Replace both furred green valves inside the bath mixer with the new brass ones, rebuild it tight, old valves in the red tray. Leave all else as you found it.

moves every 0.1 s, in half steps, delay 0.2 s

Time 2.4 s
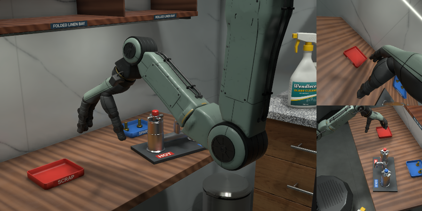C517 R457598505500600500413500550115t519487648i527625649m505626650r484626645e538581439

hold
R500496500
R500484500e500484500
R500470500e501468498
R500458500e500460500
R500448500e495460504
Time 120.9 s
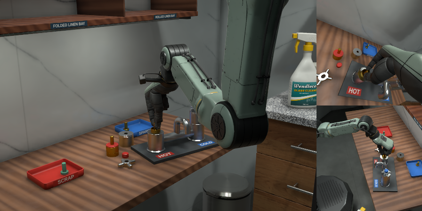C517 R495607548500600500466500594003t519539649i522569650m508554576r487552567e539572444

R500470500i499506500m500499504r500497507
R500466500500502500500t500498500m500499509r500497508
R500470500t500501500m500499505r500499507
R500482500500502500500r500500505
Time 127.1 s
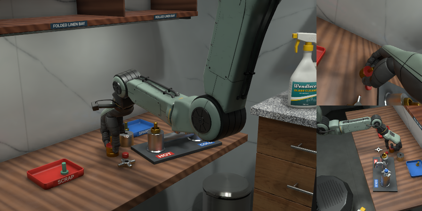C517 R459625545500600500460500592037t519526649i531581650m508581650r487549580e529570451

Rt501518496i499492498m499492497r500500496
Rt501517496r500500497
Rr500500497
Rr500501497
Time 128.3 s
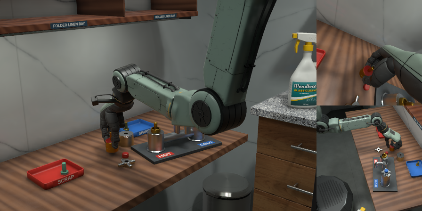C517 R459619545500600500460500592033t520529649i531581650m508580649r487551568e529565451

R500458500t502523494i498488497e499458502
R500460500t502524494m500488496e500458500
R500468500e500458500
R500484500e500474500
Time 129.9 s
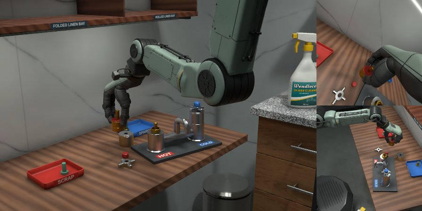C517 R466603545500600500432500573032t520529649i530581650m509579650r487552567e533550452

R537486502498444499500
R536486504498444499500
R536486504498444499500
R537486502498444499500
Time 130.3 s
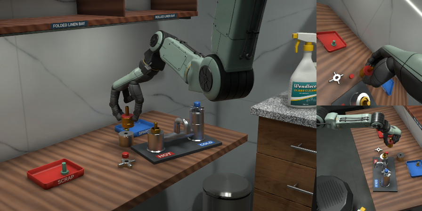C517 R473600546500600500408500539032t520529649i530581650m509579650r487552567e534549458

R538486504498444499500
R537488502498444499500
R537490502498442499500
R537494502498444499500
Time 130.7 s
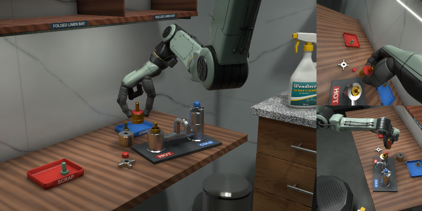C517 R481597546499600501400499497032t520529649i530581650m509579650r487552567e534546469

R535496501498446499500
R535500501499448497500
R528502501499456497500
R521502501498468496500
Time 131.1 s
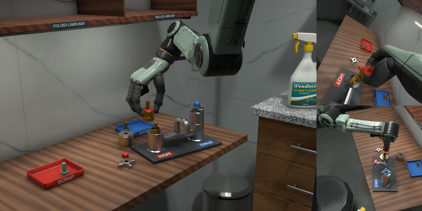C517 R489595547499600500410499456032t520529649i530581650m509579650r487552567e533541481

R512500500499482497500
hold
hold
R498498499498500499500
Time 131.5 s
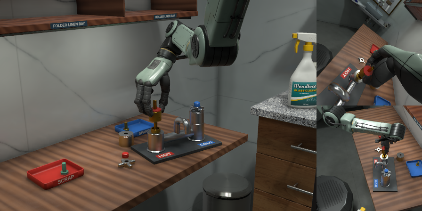C517 R494596547499600500424500434032t520529649i530581650m509579650r487552567e532537487

R500498500
hold
hold
hold
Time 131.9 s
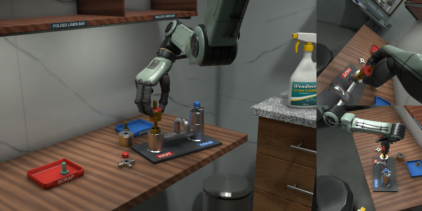C517 R494596547500600500425500434032t520529649i530581650m509579650r487552567e532537488

R499502497
R499506497500496500500
R501508498500490500500
R500508500500484500500
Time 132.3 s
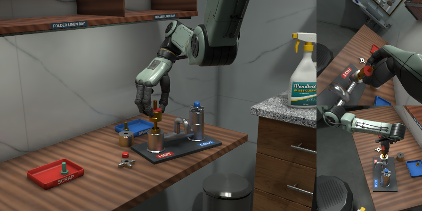C517 R494596547500600499425500434032t520529649i530581650m509579650r487552567e532537488

R500508500502482501500
R500506500500482500500
R500506500500482500500
R500506500501484498500
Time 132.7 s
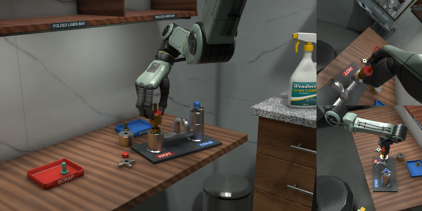C517 R494598547500600500433500425032t520529649i530581650m509579650r487552567e530535490

R501506498501484498500
R498506499500482500500
R498508499500482500500
R500508500500484500500
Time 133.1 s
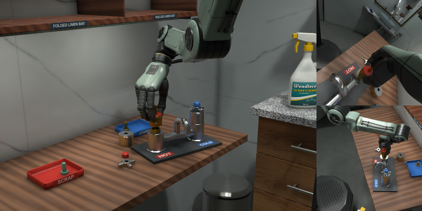C517 R494600547500600500444500417032t520529649i530581650m509579650r487552567e528533492

R500506500500486500500
R501506498500490500500
R501508498500494500500t500524493
R500510500
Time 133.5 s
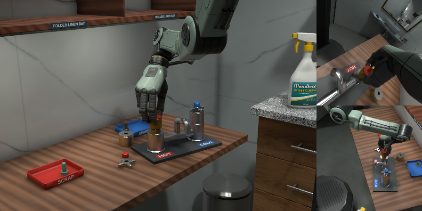C517 R494602547500600500454500411032t520529649i530581650m509579650r487552567e526531495

hold
R500500500
hold
hold
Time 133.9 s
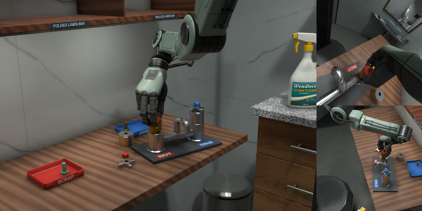C517 R494604547500600500456500410032t519529648i530581650m509580650r487552567e526530496

R500504500
R500510500500504500500
R500506500500520500500
R501504498500540500500
R501504498500558500500t503524494
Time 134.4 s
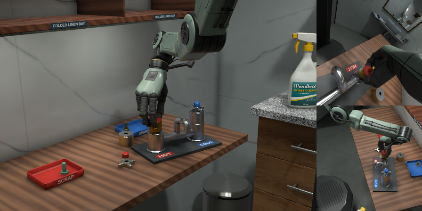C517 R494605547500600500453500412032t519529648i530580650m509579650r487552567e526530496

R501504498500572500500
R501504498500578500500
R501504498500580500500
R499504497500580500500
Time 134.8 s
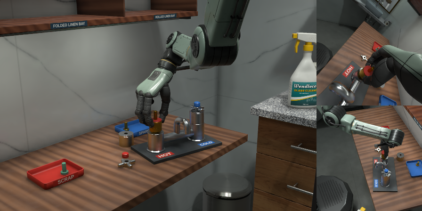C517 R494605547500600500418500442032t519529648i530580650m509579650r487552567e532537488

R501504496502578501500
R501504496503578499500
R501504496500578500500
R501504496500576500500
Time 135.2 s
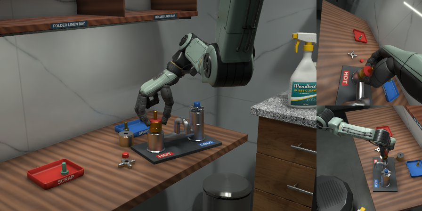C517 R494605547500600500400500499032t518528649i530580650m509579650r487552567e537546470

R501504496500574500500
R501504496500568500500
R499504494500564500500t505525493m499488495
R499504494501560498500
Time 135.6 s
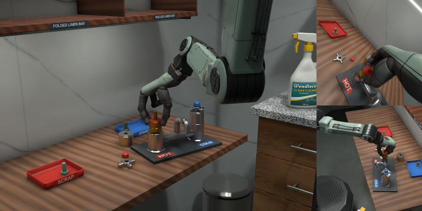C517 R495605547500600500415500553032t518528648i530580650m509579650r487552567e539551453

R498504496501556498500
R498504496500554500500
R498504496500554500500
R498504496500552500500
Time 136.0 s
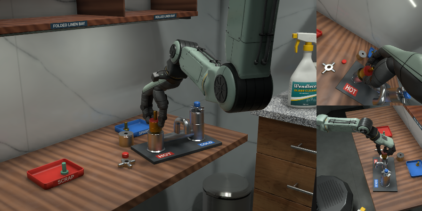C517 R495605548500600500446500584032t519528648i530580650m508579649r487552567e540552443

R498504496500552500500
R498504496500554500500
R498504496500554500500
R498504496500556500500
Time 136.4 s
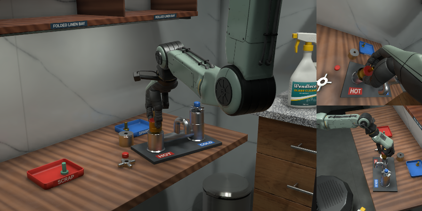C517 R495605547500600500483500599032t519529648i530580650m508579649r487552567e540552440

R497504498498558499500
R497504498498562499500
R497504498498566499500
R496504499498570499500
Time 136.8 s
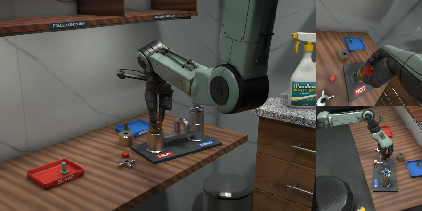C517 R495605547499600500527500596032t519529648i530580650m508579649r487552567e538552443

R496504499498576499500
R496504499498578499500
R496504499498576499500
R497504501498562499500
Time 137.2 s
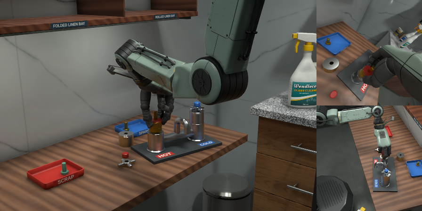C517 R495605547500600500573500568032t519529648i530581650m508579649r487552567e529550453

R497502501498544499500
R497502501500524500500
Rt503524494i499487496
hold
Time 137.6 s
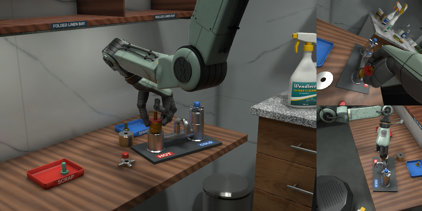C517 R495605547500600500594499533032t519529648i530581650m508579649r487552567e520545464

hold
R497504501t502512497i499494498m500494498
Rt500501500i499500500m500499500
R497504501499498502500t500499500i500501500m500501500
hold
R497504501500498500500t500499500i500501500m500501500
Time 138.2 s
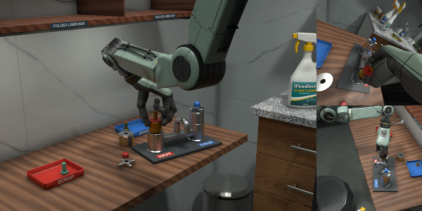C517 R495605547500600501595499532033t520528648i531581649m508580649r487552567e519545465

R499502502500496500500
R500500500500480500500t500495500i500505500m500505500r500500501
R500500500500460500500i500506500m500507500r500498506
R501500498500442500500t500497500m500507500r500497508
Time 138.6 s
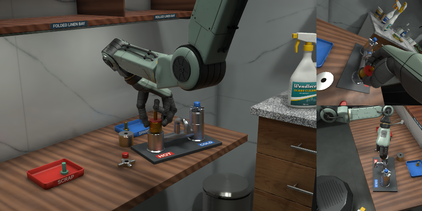C517 R495605547500600500594500534037t519527649i531583650m508582650r487552567e520545464

R501500498500428500500i500502500m500503500r500497508
R501500498502424501500t500501500r500499506
R500500500502424501500m500499500r500500504
R500500500502428501500
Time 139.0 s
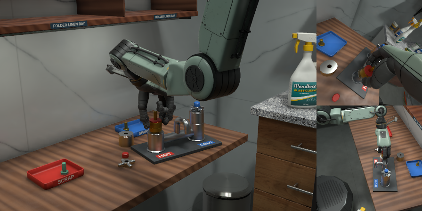C517 R495606547500600499572500569048t519523648i531589650m508590650r487548575e527549455

R500500500502432501500r500500502
R501500498502438501500r500500501
R503500499502442501500
R502500501502444501500
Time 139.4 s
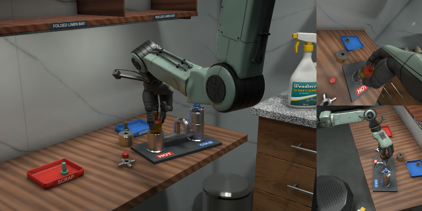C517 R494605547500600500524500597046t519524648i531589650m508589650r487548579e537552444

R500498500500446500500
R500500500499448502500
R500500500499450502500
R500500500500448500500
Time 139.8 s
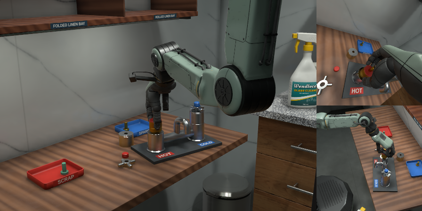C517 R495605547501600500481500598046t519524648i531589650m508589650r487548580e540552440

R500500500500448500500
R502500501500448500500
R502500501500444500500
R502500501500440500500
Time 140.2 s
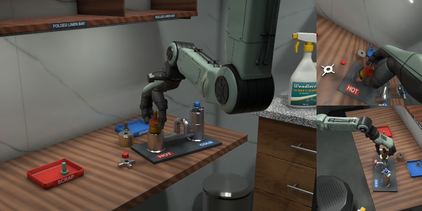C517 R494605547500600500444500583046t519524648i531589650m508589650r487548580e540552442

R502500501500436500500
R500500500497430501500
R500500500497426501500
R500500500500426500500
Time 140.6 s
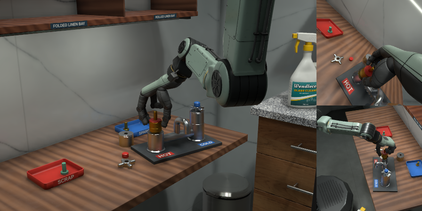C517 R495605547500600501413500549046t519524648i531589650m508589650r487548580e539551452

R500500500498424499500
R500500500498422499500
R500500500498422499500
R500500500498422499500
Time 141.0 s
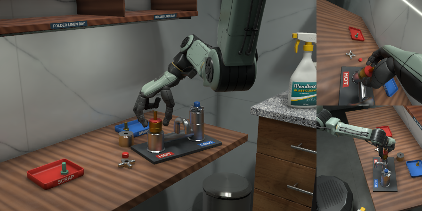C517 R495605547500600501400500494046t519524648i531589650m508589650r487548580e538546469

R500498500499422497500
R500498500499422497500
R500500500499430497500
R500500500499444497500
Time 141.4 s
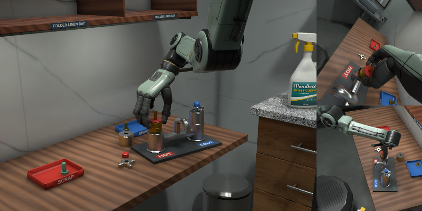C517 R495605547499600501421500439046t519524648i531589650m508589650r487548580e533538486

R499498497499462497500
R501498498498484499500
R500500500498496499500
hold
